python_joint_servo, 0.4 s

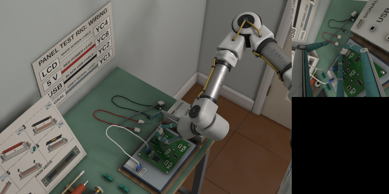R joints 94 40 -113 131 -149 87 109, 531 -141 74, 73 -12 -67, -66 9 -74, 47, tips 0 -51 199, 16 9 203, -17 10 203. Torso joints 385. Base. Camera 142 731 1437, 29 -56 -78, -89 -46 0
arm.servo_j([1.647, 0.693, -1.968, 2.279, -2.601, 1.518, 1.909])
arm.gripper.move(0.047)
arm.move_thumb(0.000, -0.051, 0.199)
arm.move_index(0.016, 0.009, 0.203)
arm.move_middle(-0.017, 0.010, 0.203)
torso.move(0.385)
base.move(0.000, 0.000, 0.000)

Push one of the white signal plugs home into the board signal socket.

arm.servo_j([1.621, 0.676, -1.980, 2.310, -2.681, 1.579, 1.962])
arm.gripper.move(0.045)
arm.move_thumb(0.000, -0.052, 0.200)
arm.move_index(-0.018, 0.006, 0.192)
arm.move_middle(0.017, 0.006, 0.191)
